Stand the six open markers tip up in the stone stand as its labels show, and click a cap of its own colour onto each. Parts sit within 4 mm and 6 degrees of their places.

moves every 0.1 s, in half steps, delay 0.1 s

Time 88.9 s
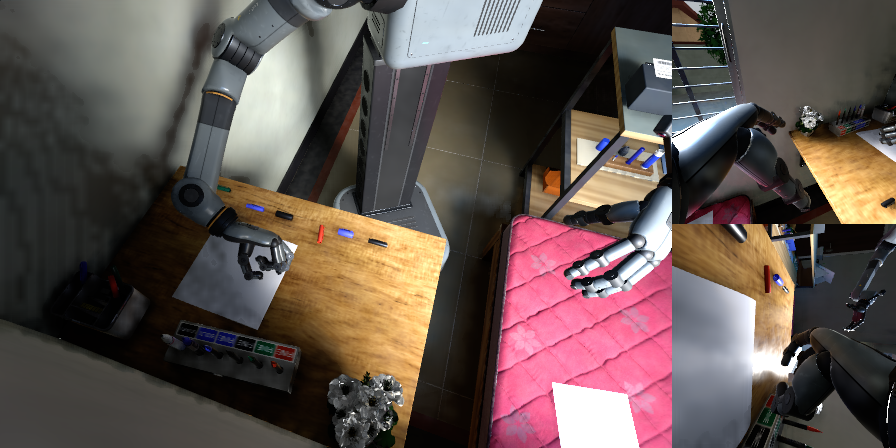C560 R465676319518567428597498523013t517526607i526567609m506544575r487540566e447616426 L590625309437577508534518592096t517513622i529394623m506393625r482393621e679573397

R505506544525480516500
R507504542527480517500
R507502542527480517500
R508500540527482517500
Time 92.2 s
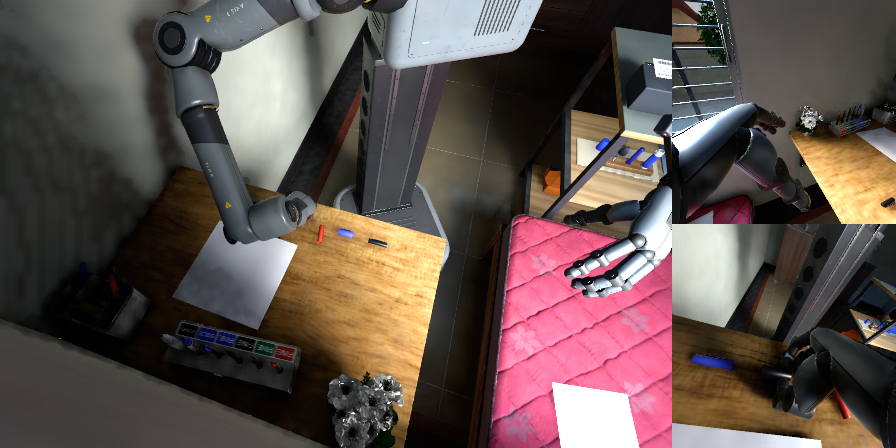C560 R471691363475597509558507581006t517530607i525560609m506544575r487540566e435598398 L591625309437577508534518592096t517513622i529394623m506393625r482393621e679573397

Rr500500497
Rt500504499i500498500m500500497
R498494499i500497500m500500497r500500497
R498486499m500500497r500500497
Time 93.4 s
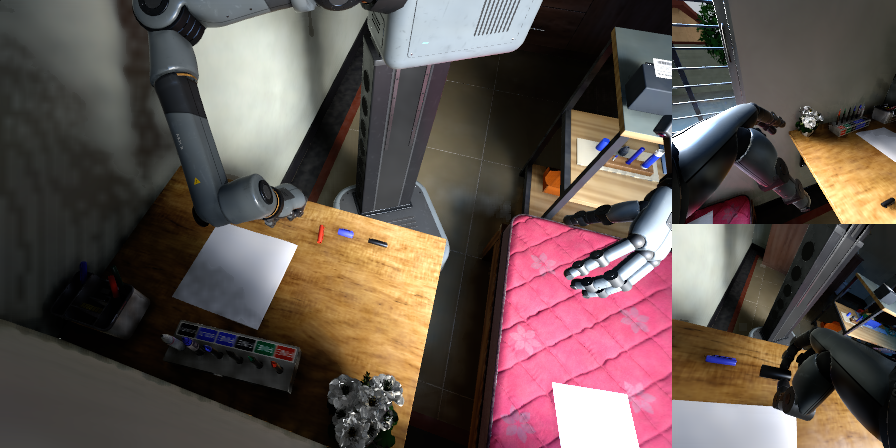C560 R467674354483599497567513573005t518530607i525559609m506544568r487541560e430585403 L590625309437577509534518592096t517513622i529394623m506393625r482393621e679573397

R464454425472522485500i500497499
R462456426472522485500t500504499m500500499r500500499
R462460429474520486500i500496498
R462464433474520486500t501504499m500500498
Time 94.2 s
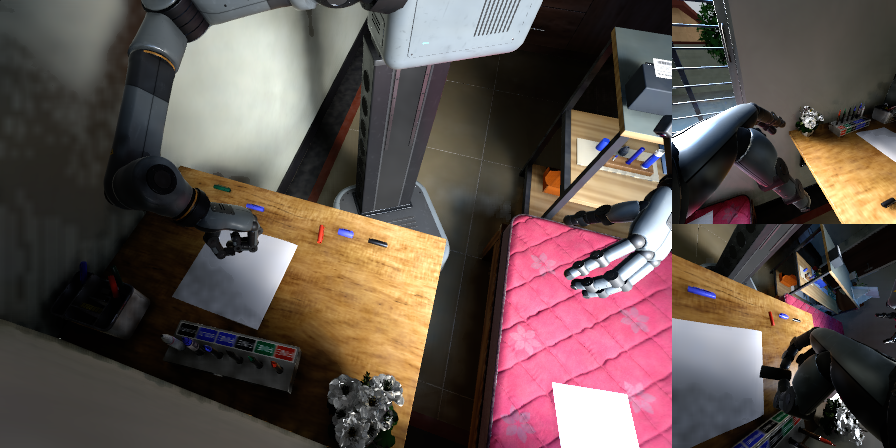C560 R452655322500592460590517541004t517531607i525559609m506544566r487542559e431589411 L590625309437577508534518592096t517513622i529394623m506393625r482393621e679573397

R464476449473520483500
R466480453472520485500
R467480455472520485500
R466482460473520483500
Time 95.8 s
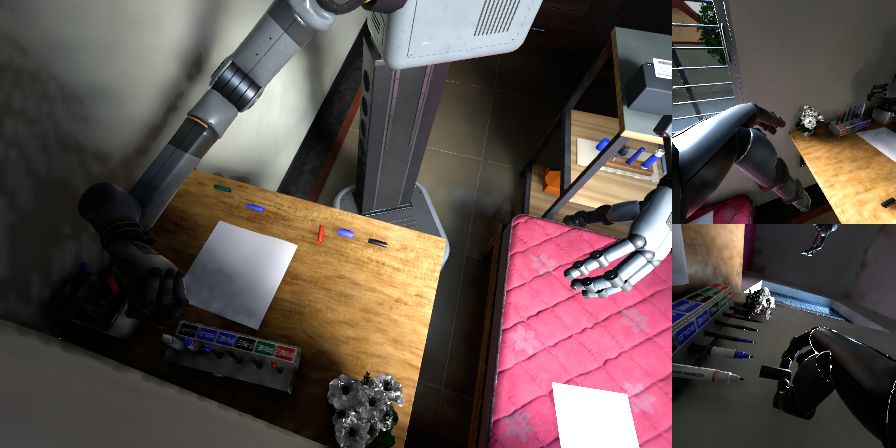C560 R426643285497532405595470487004t517531608i525559609m506544568r487541561e451624403 L590625309437577508534518592096t517513622i529394623m506393625r482393621e679573397

R494508487
Rm500500501
hold
hold
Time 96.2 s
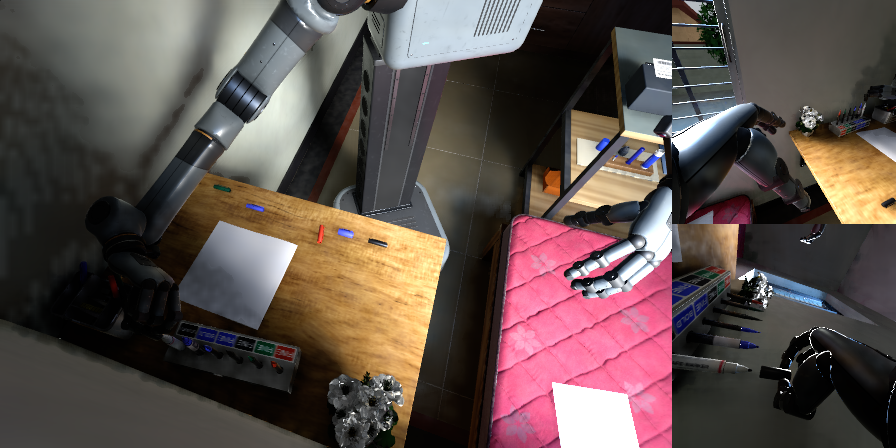C560 R424645282495527404593466486004t517531608i525559609m506544568r487541561e453625398 L590625309437577508534518592096t517513622i529394623m506393625r482393621e679573397

R500500500
hold
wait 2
R501506503500500504500
R502512504501500510500
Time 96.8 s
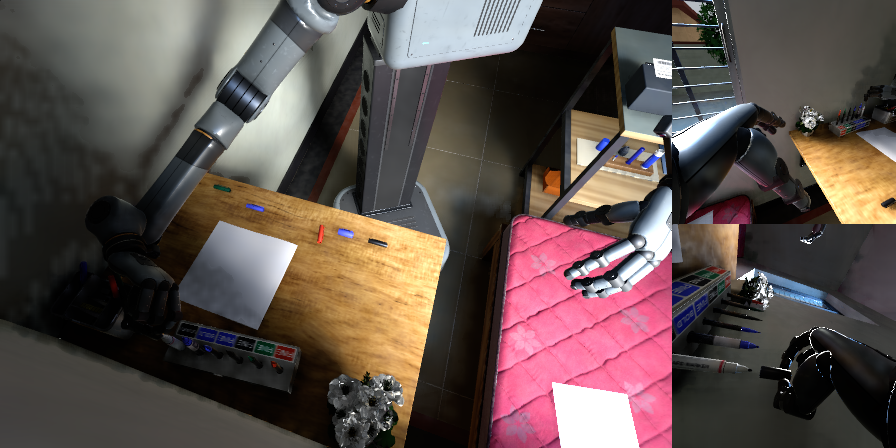C560 R424645282495527404593466485004t517531608i525559609m506544569r487541561e453625399 L590625309437577508534518592096t517513622i529394623m506393625r482393621e679573397

R502514504
R502512501
R500514500
R500516500
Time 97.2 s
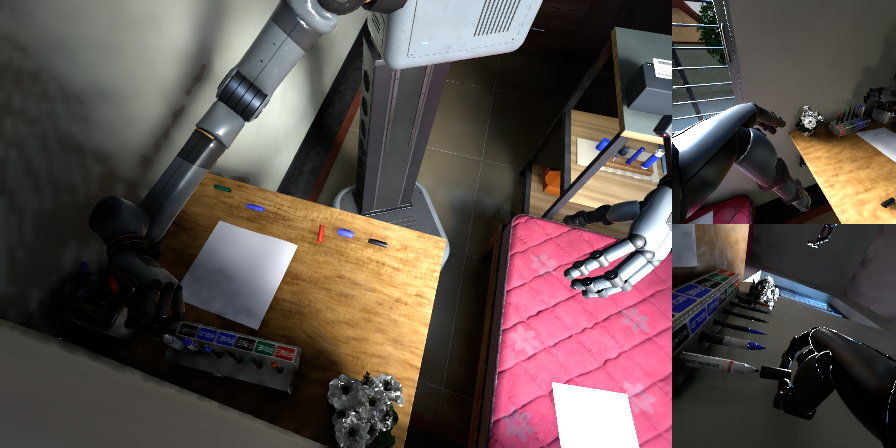C560 R424647282493527404594470485004t517531608i525559609m506544569r487541561e453626399 L590625309437577508534518592096t517513622i529394623m506393625r482393621e679573397

R500520500
R500520500
R500522500
R500520500502500501500
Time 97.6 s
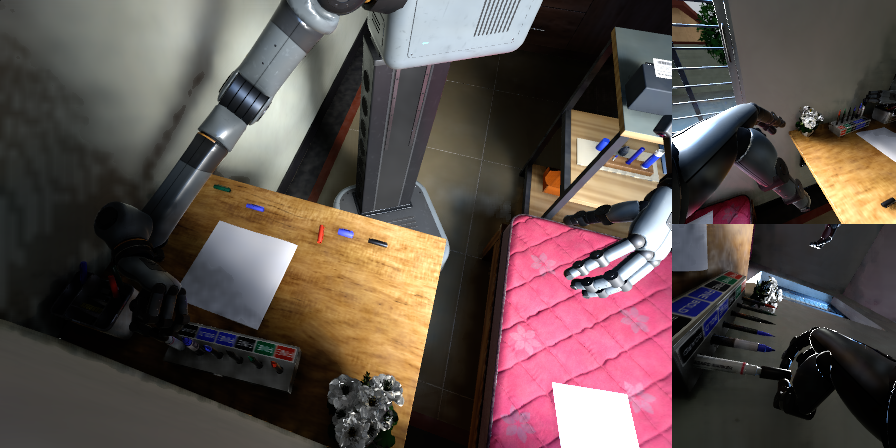C560 R424651282494527404594470485004t517531608i525559609m506544569r487541561e454626397 L590625309437577508534518592096t517513622i529394623m506393625r482393621e679573397

R500516500
R500510500
R502506501
hold
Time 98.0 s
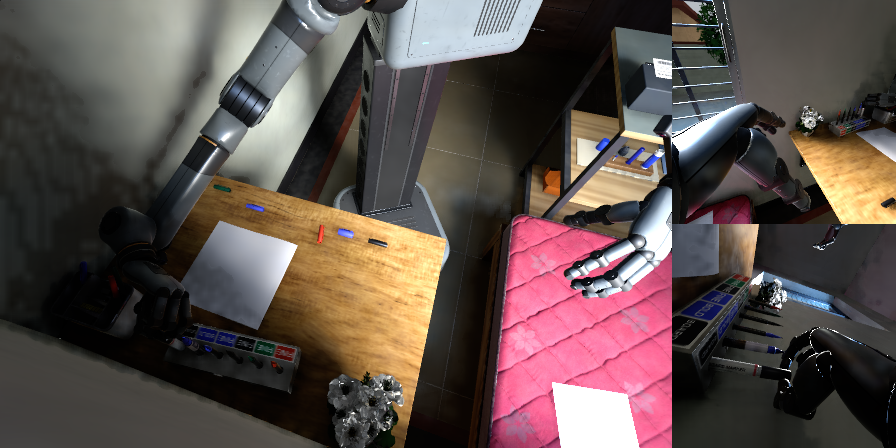C560 R424655282493528404594471485004t517531608i525559609m506544569r487541561e455627396 L590625309437577508534518592096t517513622i529394623m506393625r482393621e679573397

R500500500
hold
Rt501502499i500498499
R500500500t500501500i500499500
R500502500t500499500i500501500
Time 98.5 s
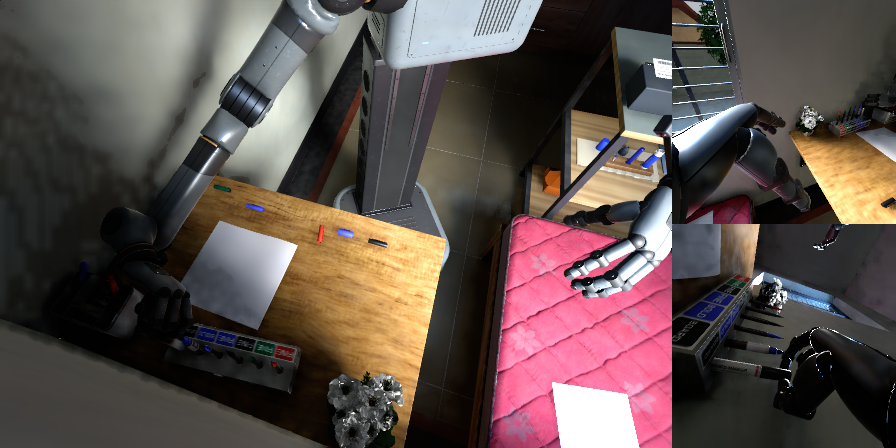C560 R424655282493528404594471485005t517531608i525559609m506544569r487541561e455627396 L590625309437577508534518592096t517513622i529394623m506393625r482393621e679573397

R500500500t500498500
R500496500t500498500i500502500
R500488500t500497500i500503500
R500482500t500496500i500504500
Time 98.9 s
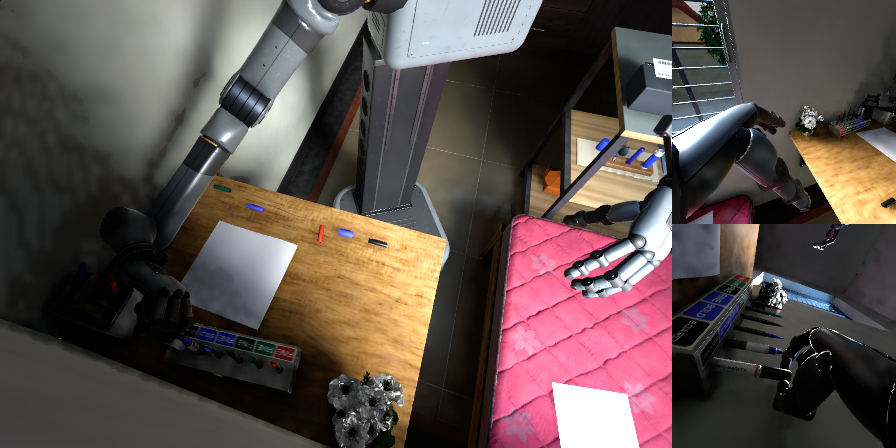C560 R424655282493528404594471485007t517529608i525561609m506544569r487541561e455627396 L590625309437577508534518592096t517513622i529394623m506393625r482393621e679573397

R503476502t500498500i500505500m500500502r500499502
R509472501i500503500m500500504r500499504e504504512
R521480501t501501500m500500505r500499505e509510515
R532494499
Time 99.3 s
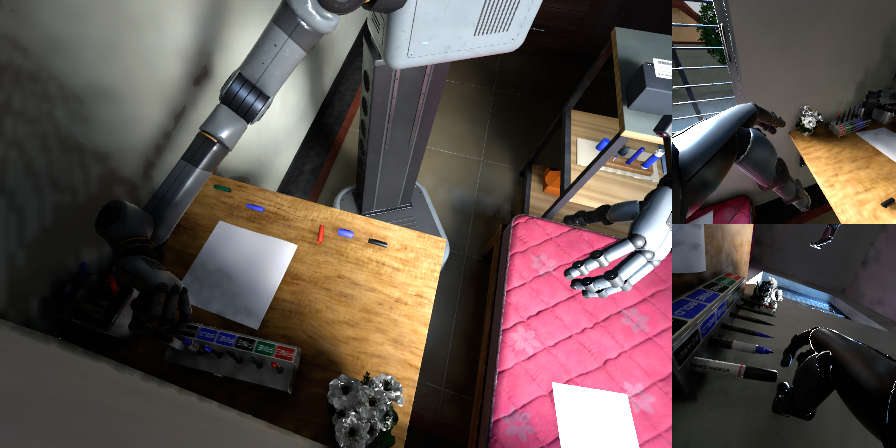C560 R425650282493528404594471485012t516526608i526565609m506544571r487540563e454627399 L590625309437577508534518592096t517513622i529394623m506393625r482393621e679573397

R523508501m500500502r500500502
R509518501m500500501
R500524500m500500501r500500501
R500530500t501500500
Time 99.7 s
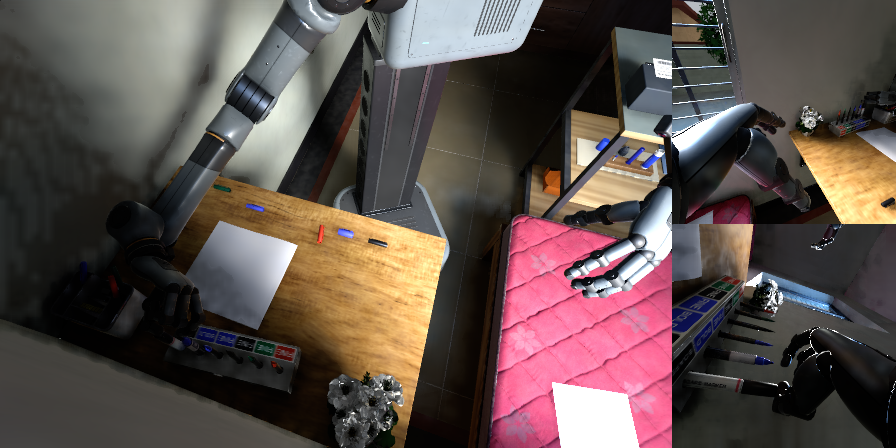C560 R429651282493527404595471485011t516527608i526565609m506544574r487540566e456629401 L591625309437577508534518592096t517513622i529394623m506393625r482393621e679573397

R500532500
R500534500
R499530497t506498501
R498526499t507497501
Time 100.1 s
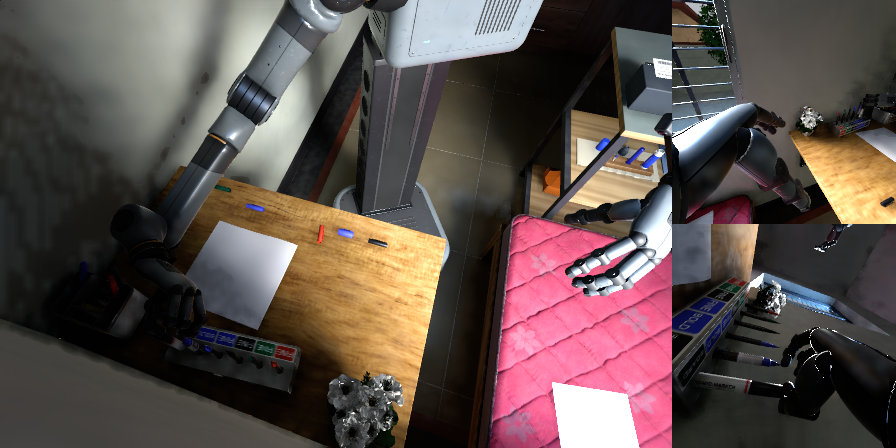C560 R429654283493526404595472485009t510529606i526565609m506544575r487540567e457629399 L591625310437577508534518592096t517513622i529394623m506393625r482393621e679573397

Rt509497502
Rt510496502
Rt512496502
Rt513496502
Rt514496502
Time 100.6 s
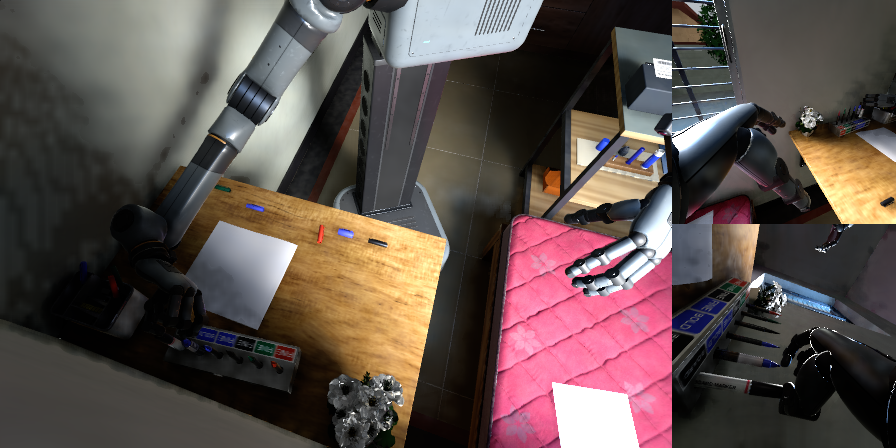C560 R430654282493527404595473486009t510529606i526565609m506544575r487540567e457629399 L591625310437577508534518592096t517513622i529394623m506393625r482393621e679573397

R498524499t514496502
R497514498t515496502
R496502495t515496502
R496496495t514496502
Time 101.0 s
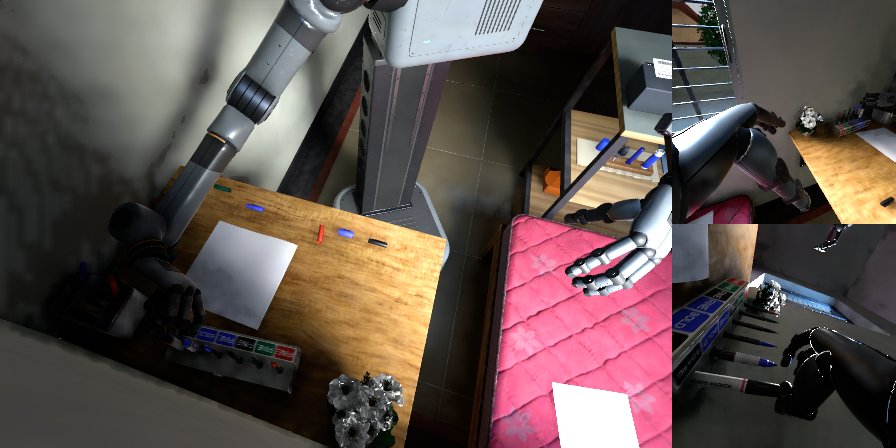C560 R429652282493527404595473485011t516528607i526565609m506544575r487540567e456629399 L591625310437577508534518592096t517513622i529394623m506393625r482393621e679573397

R497490498
R499480502t507497502
R501472506t506497501
R505474515503494502500t502499501
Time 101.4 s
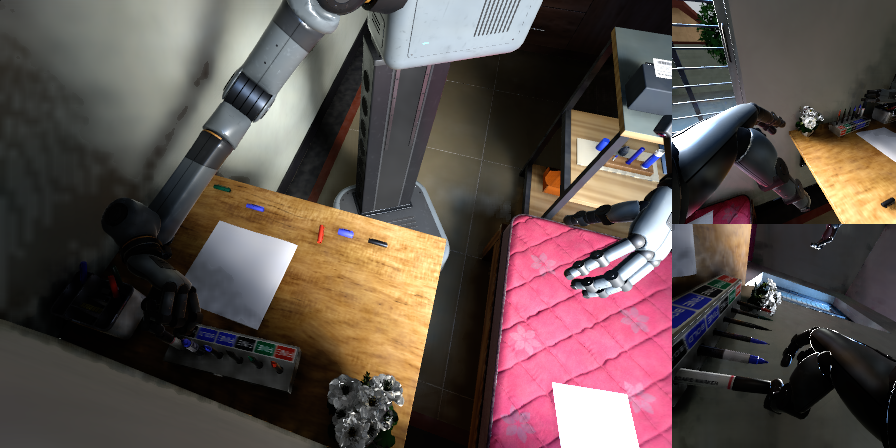C560 R429648282493528404595472485014t527525609i526565609m506544575r487540567e455628401 L590625309437577508534518592096t517513622i529394623m506393625r482393621e679573397

R509484523510488506500t492502499
R516494527514482511500t490503499
R522502526519478515500t492501499i500502500
R526508523523476517500t496500499
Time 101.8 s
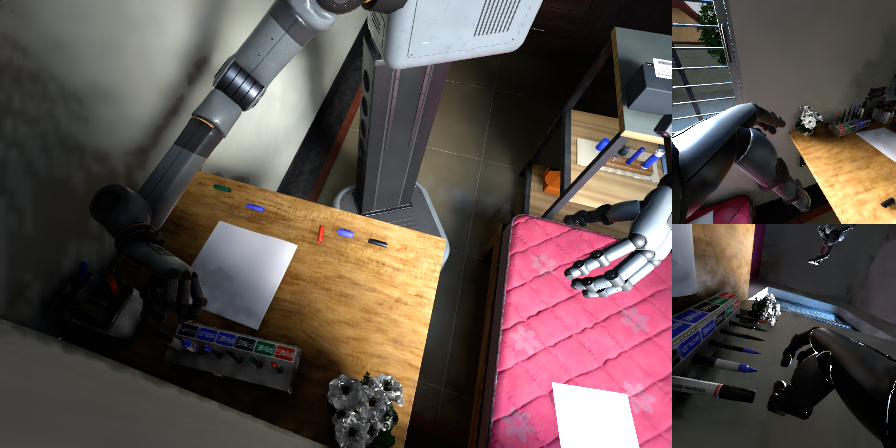C560 R432645287501536407597479492013t520526608i526565609m506544575r487540567e451624406 L591625309437577508534518592096t517513622i529394623m506393625r482393621e679573397

R531510522523476517500
R533514523523476517500
R537516524524476515500
R540516523525476516500
